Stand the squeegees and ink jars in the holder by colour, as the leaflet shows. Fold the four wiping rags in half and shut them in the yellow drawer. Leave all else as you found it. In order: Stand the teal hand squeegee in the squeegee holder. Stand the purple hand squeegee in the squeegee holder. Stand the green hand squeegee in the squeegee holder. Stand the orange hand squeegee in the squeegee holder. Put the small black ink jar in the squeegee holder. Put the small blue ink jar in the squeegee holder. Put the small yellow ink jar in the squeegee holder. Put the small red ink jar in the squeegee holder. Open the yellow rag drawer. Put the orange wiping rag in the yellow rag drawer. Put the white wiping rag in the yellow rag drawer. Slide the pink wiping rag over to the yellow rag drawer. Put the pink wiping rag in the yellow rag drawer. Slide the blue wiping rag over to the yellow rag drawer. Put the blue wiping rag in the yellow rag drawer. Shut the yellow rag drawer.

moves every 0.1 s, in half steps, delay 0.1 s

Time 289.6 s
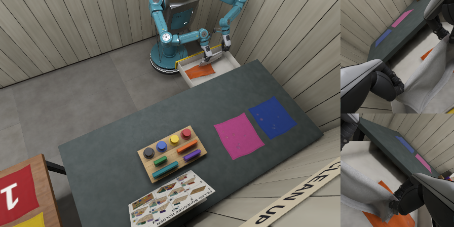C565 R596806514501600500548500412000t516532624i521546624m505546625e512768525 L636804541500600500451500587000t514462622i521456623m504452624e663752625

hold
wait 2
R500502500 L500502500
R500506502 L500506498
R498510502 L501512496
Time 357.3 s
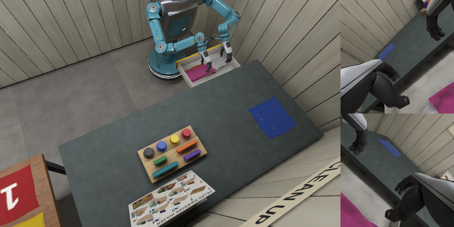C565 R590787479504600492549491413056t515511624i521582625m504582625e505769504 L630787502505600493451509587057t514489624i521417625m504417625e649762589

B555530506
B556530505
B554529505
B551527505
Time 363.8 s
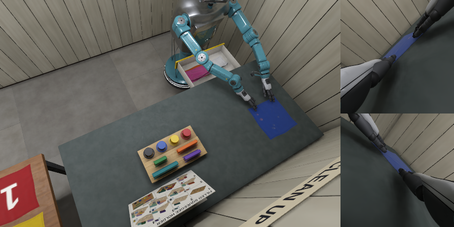C565 R662813417517597483569476432030t555604574i527643597m504653602e578766483 L705813440510597478462524589029t556396574i527357597m504347602e678765543

R500502500 L500502502
R498504502 L500506502
R498506502 L498506500
R498508500 L498506500
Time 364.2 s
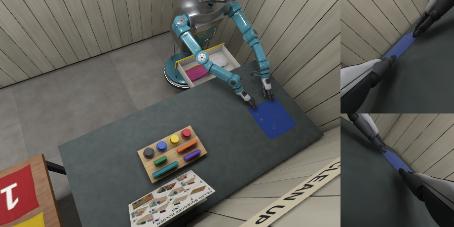C565 R662813417517597483569476432030t555604574i527643597m504653602e578767483 L705813440510597478462524589029t556396574i527357597m504347602e678766543

R500508500 L498508502
R498508502 L498510502
R498508502 L500510502
R498508500m500499502 L500510502m500502503
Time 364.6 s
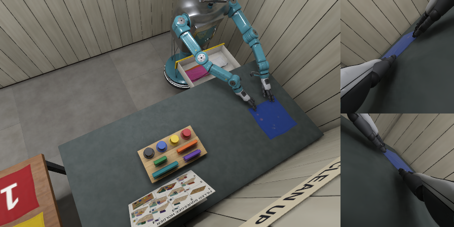C565 R662814417517597482569475432030t555604574i527643597m504654600e577768483 L705814440510597477462525589030t556396574i527357596m504345600e678766544

Rm500498503
R500508500m500497504
L500508502i500501502m501504505
R498508500i500499501 L500510502
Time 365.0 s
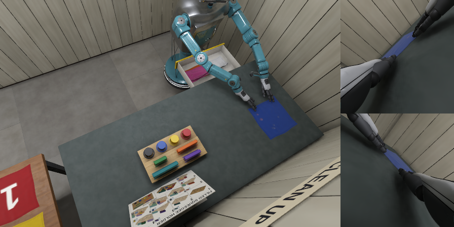C565 R662815417518597482569475432031t555604574i527644596m504655600e577768483 L705815440510597477462525589031t556396574i527356595m504344599e679767544

Rm501496505 Lm501505506
R498508500 Li500502503m501506506
Ri500499502m501495506 Lm501506507
Lm501506507
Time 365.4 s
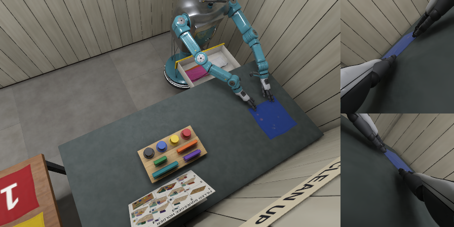C565 R662815417518597481568474432031t555604574i527644596m504655600e577769483 L705815440510596476462526589031t556396574i527355596m504345600e679767544

Ri500498502m501494506 Li500501501m501507507
R496508503 L499510504m501507508
Rm501494507 Li501500500
R493510505m501494507 L495512507m501507508
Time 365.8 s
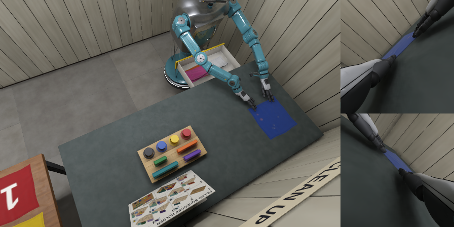C565 R662815417518596481568474432030t555604574i527644597m504655600e576769482 L705815440510596476462526589031t556396574i526356597m504345600e679767545

R489510508m501493508 L491512510i501500499
R487508508 L490510512m502509509
R485508509m501492509 L488510512i501501500
R484508511m500491509 L486510514i501501499m502509509
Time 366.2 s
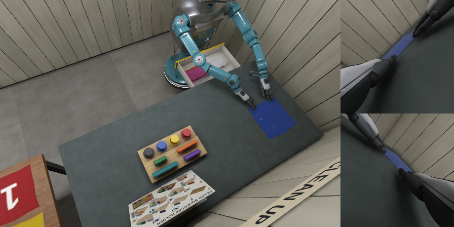C565 R661815418518597481569474432031t555604574i527644596m505655600e573771481 L704815441510596476462526589031t556396574i527356596m504345600e681769546

R482508513 L482510515i501500499m502509509
R480508513m500491510 L481510517i501500498m502509510
R476508514m500491510 L479510518i501500497
R476508516 L477510520i502499495
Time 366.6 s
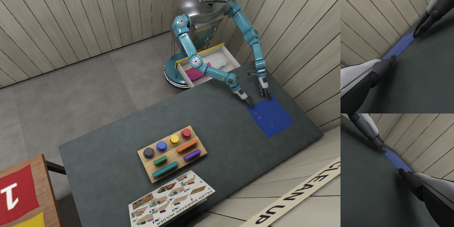C565 R658815421518597481569474432030t555604574i527643597m505655600e568774479 L701815444510596476462526589030t556396574i526356597m504346601e684771550

R476508516m499490510 L477508520i502498494m502510510
R476506516 L477508518i500500499
R476508516 L477508518i499498500
R476508516i500501500 L477508518i499502505m503510510
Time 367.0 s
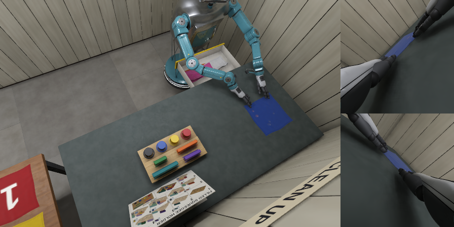C565 R654814424518597481569474432029t555604574i527643598m505654602e561778478 L697815447510596476462526589031t556396574i528355592m504346601e686773553

R476508516i500501499m499491509 L479508518i499501502
R476506516 L479508518i499502503
R476506516 L477508518
R476508516 L477508518m503510510
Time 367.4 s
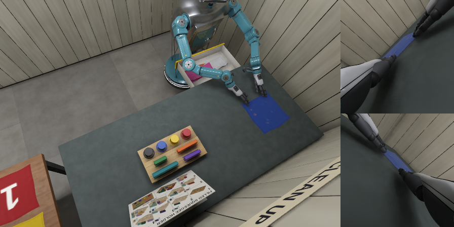C565 R649814428518597481569474432029t555604574i527643597m505653603e555780477 L692814450510597476462526589030t556396574i527356596m504346602e688775556

R476506514 L477508518
R476506516 L477508518
R476506516 L477508518
R478506516 L479508518
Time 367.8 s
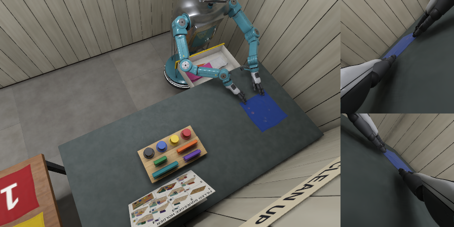C565 R645814431518597482569474432029t555604574i527643597m504652603e550783477 L688814454510597476462526589030t556396574i527356596m504347602e689777559

R478506516m499493507 L479508518
R478506516 L479508518
R480506511 L480508515
R485506509m500494506 L486508512
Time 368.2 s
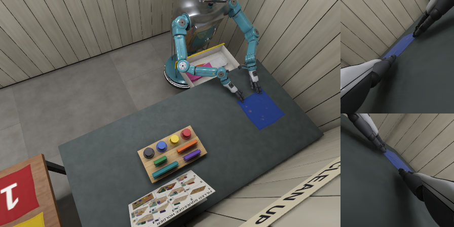C565 R641814434518597482569474432029t555604574i527643597m504652603e545784477 L684814457510597476462526589030t556396574i527356596m505347602e690778561

R489508506 L489508510
R493508505
R494506503m500494506 L494508503m502509509
hold
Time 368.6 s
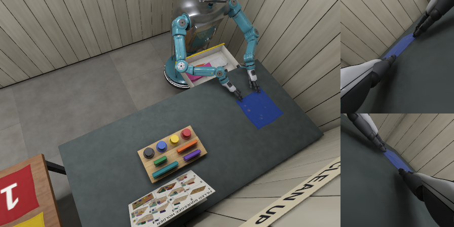C565 R639814436518597482569474432029t555604574i527643597m504653602e543785477 L682814459510597476462526589030t556396574i527356596m505347602e690779562

hold
Rm500494506
hold
R498508500 L498510502m502508509
R496508501 L497512505
R493508505 L493512507
R489508508m499494507 L489510508m502509509
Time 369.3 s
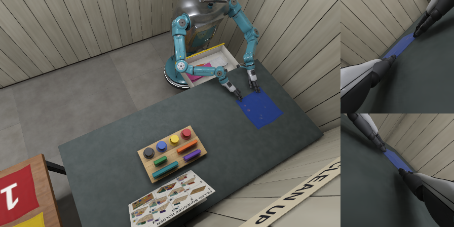C565 R638814436518597482569475432030t555604574i527643597m505653602e543785477 L682814459510597476462526589030t556396574i527356596m505346602e690779562

R486508510 L486508512m502509509
R484508513 L482510515
R480506515 L479510518m502509509
R478506516 L477508518m502510509
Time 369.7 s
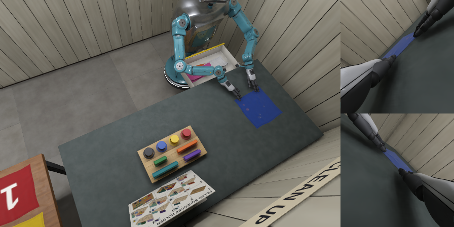C565 R636814438518597482569474432030t555604574i527644597m504654601e540786478 L679814461510597476462526589030t556396574i527356596m504346601e691780563

R478506516 L477508518
R478506516 L479508520
R479506518 L479508520
R479506518 L479508520
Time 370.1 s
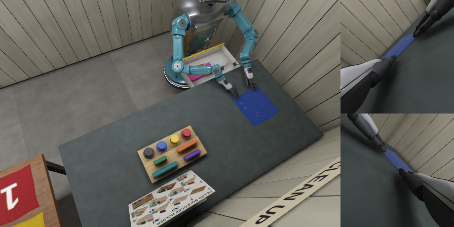C565 R632814441518597482569474432030t555604574i527644597m504654601e536788478 L675814464510596476462526589030t556396574i527356596m504347602e691782565

R478506516 L479508518m502509509
R478506516m500493507 L479508518
R478504516 L479508518
R479504518 L477506520
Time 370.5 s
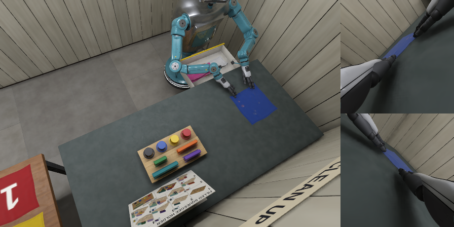C565 R628814445518597482569474432030t555604574i527644597m504654601e531788479 L671814468510597476462526589030t556396574i527356596m504347602e691783566

R479506518m500493507 L477506520m502508509
R478506516 L479508518
R478506516 L479508518
R479504518 L477506518
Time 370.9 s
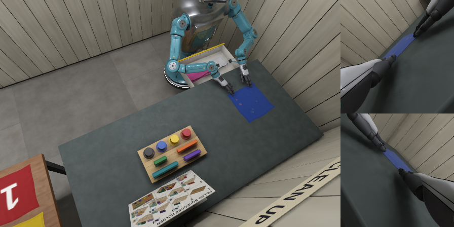C565 R624814448518597482569474432030t555604574i527644597m504653602e527789480 L667814471510597476462526589030t556396574i527356596m504347602e691785567

R479504518 L477506520
R479506518 L479506520
R479506518 L481508519m502508507
R481504517 L479506518
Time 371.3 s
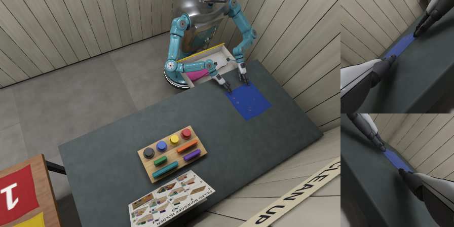C565 R620814452518597482569474432030t555604574i527644597m504653602e523790481 L663814475510597476462526589030t556396574i527356596m505347603e690786568

R483504519m500494506 L481506519m502507507
R483504519 L481506521
R485504521 L483508523
R485504521 L485506521m501506507
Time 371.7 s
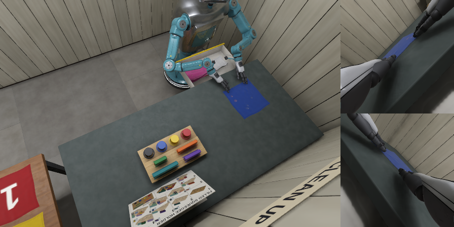C565 R616814455518597482568474432029t555604574i527644597m504653602e519790482 L660814479510597476462526589029t556396574i527356596m505347603e690787569

R485506521m501495506 L487506522
R487504520 L487506522m501506506
R487504522 L487506522
R487504522 L487506522
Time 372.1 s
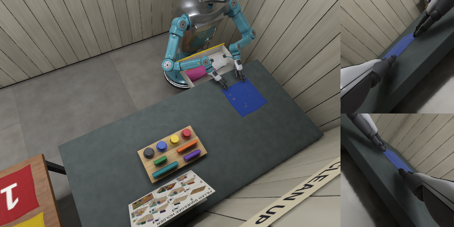C565 R614814459518597482568475432030t555604574i527644597m504653602e517791483 L657814483510597476462526589030t556396574i527356596m505347603e690789571

R487504522 L488504524m500506506
R487504522m501495506 L488504524
R487504522 L487506522m499506506
R489504520m501495505 L489506520
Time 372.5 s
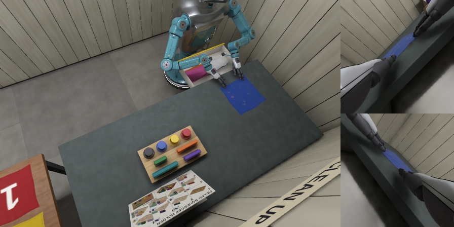C565 R611814464518597482568475432030t555604574i527644597m504653602e515791484 L654814487510597476462526589030t556396574i527356596m506347603e690790573

R491504518m501497503 L491506518
R492504513 L494506513m499506506
R494506511m501495505 L496506511
Rm501494505
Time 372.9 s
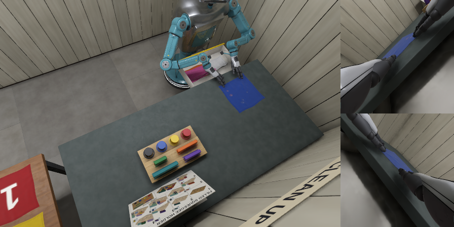C565 R609814467518597482568475431030t555604574i527644597m504654602e513792485 L653814491510597476462526589030t556396574i527356596m505347602e690791574

L499506504
Lm500505505
Rm501494506
hold
R500502502m501493507 L498504502
R500498502 L498500502
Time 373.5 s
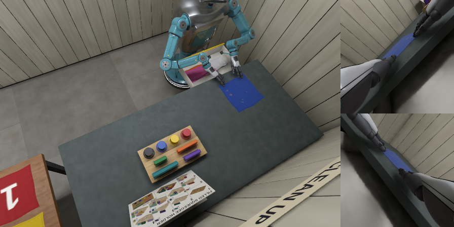C565 R609814468518597482568475431030t555604574i527644597m505653601e513792486 L652814491510597477462525589030t556396574i527356596m504347602e690791574

R500492500m500494507 L500494500
R500484500 L502486500
R505476495502502502500m500496505 L503476493502500502500
R510468488503504504500m500499502 L506468487504500501500m500501501
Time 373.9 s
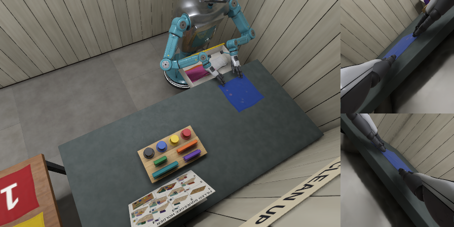C565 R609812468517597483568475431028t555604574i527644597m505650606e513791485 L652812492510597477462525589028t556396574i527356596m504350605e690791574

R518460477505508505500m500504496 L514462475507498503500m500496497
R527454467507512507500m500505495 L520456464509496505500m500495495
R534450458511514506500m500504495 L527452455511494504500
R539448453511516508500 L530448448513492506500
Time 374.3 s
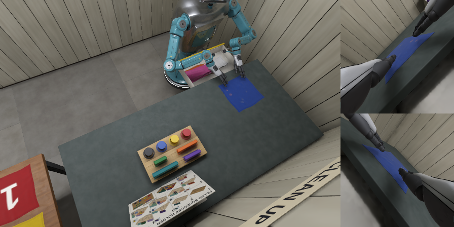C565 R613804464513598485565480427029t555604574i527644597m505651605e522789480 L655805487508598482460520590030t556396574i526356596m504347603e690786568

R541448451512518510500 L532446446515492508500m500501500e491448445
R543448450512518510500 L531448444515494508500m500501500e489446447
R539452453511518508500 L528452449513494506500m500497496e486450454
R532458460509516507500 L523460458509494505500m500495494
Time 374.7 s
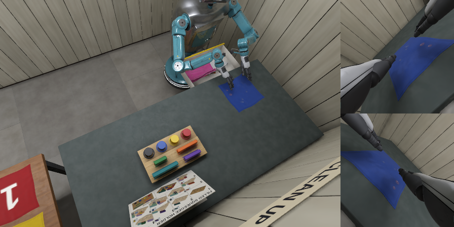C565 R621793453505600494556492418030t555604574i527644597m505653602e540781475 L661794476503600493455507589027t556396574i526356596m504352608e688776556

R524470472507510505500 L519470468507496503500
R516480483503506504500 L513482480504498501500
R509490490500504502500 L506490489
hold
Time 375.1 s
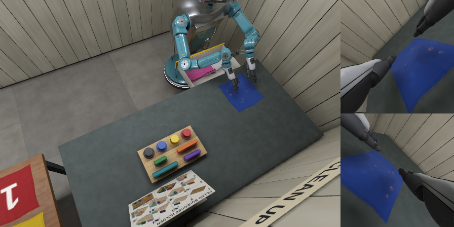C565 R626786447500600499549499413030t555604574i527644597m505653602e550774473 L665787469501600500452500588028t556396574i526356596m504350606e685769550

L500498500m500501500
L500500500500500500500m500497496
hold
L500500500m500495495
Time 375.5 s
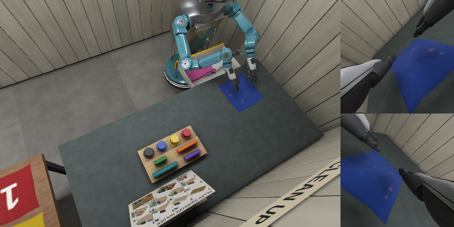C565 R627786447500600499548499412030t555604574i527644597m505653602e551774473 L666786468501600500452501588027t556396574i526356596m504352608e685768549

Lt504502501i500502503m500497496
Lt520521513i498511512m500505504
Lt520551532i497520518m500521515
Lt497579545i496528521m500534519
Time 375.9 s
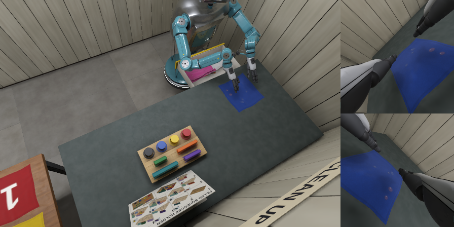C565 R627786447500600499548499412030t555604574i527644597m505653602e551774473 L666786468501600500452500588031t561400576i526359600m504349605e685768549

Lt453592539i496527517m500534515
Lt442572520i497520510m500523507
Lm500514502
Lt478519497i500504502
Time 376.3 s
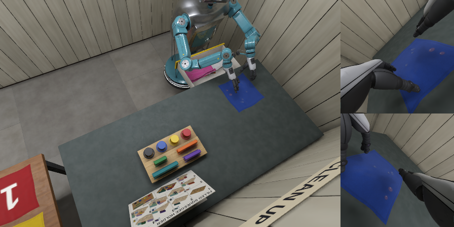C565 R627786447500600499548499412030t555604574i527644597m505653602e551774473 L666786468501600500452500588090t538494626i521390622m504387625e685768549

Lt491507498
Rt501500501i500499501 Lt496503499
Rt515488508i499494508m500497504
Rt523461524i497486514m499485513
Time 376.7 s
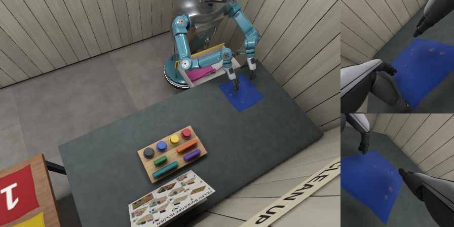C565 R627786447500600499548499412030t555604574i527643597m505653602e551774473 L666786468501600500452500588096t515512623i521394624m504394625e685768549

Rt509432541i495471523m499468520
Rt472412543i495470520m499463518
Rt442417528m500468511
Rt452446511i499487506m500482504
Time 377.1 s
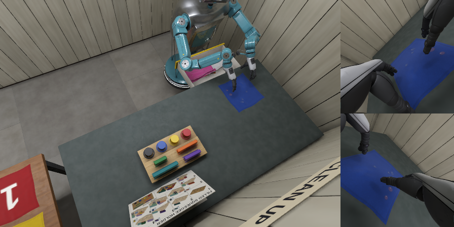C565 R627786447500600499548499412063t570544613i522618618m504624621e551774473 L666786468501600500452500588096t515512623i521394624m504394625e685768549

Rt468472498i500495502
hold
Rt493496498
Rt497499500
